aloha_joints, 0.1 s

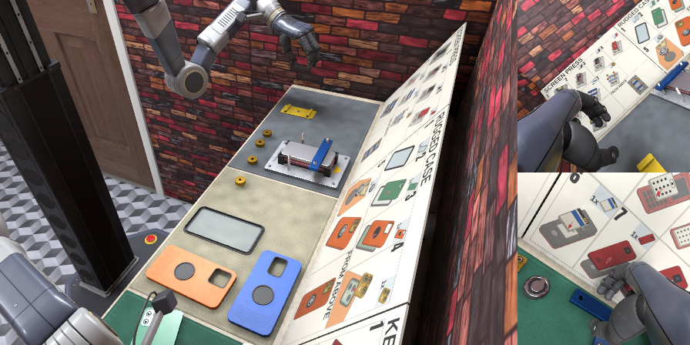R joints 49 43 -43 58 37 -56 -16, 609 -411 25, 1 0 -100, 100 -1 1, 36, tips 15 21 124, 24 72 125, 6 71 125, -10 40 67, -22 39 60. L joints 42 22 24 96 53 -98 -65, 428 445 153, 40 -12 -91, -87 25 -42, 37, tips 15 -21 125, 24 -73 125, 6 -73 126, -10 -40 66, -21 -39 60. Torso joints 608. Base. Camera 755 -508 635, -34 67 -66, 90 42 -3
[0.730, 0.384, 0.423, 1.679, 0.921, -1.709, -1.128, 0.39, 0.015, -0.021, 0.125, 0.024, -0.073, 0.125, 0.006, -0.073, 0.126, -0.010, -0.040, 0.066, -0.021, -0.039, 0.060, 0.852, 0.758, -0.752, 1.018, 0.654, -0.981, -0.272, 0.37, 0.015, 0.021, 0.124, 0.024, 0.072, 0.125, 0.006, 0.071, 0.125, -0.010, 0.040, 0.067, -0.022, 0.039, 0.060, 0.608, 0.000, 0.000, 0.000]

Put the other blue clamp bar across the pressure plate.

[0.728, 0.385, 0.421, 1.677, 0.919, -1.706, -1.127, 0.39, 0.015, -0.021, 0.125, 0.024, -0.073, 0.125, 0.006, -0.073, 0.126, -0.010, -0.040, 0.066, -0.021, -0.039, 0.060, 0.842, 0.752, -0.751, 0.987, 0.658, -0.952, -0.285, 0.39, 0.015, 0.020, 0.124, 0.024, 0.073, 0.125, 0.006, 0.073, 0.125, -0.010, 0.040, 0.067, -0.022, 0.039, 0.060, 0.608, 0.000, 0.000, 0.000]
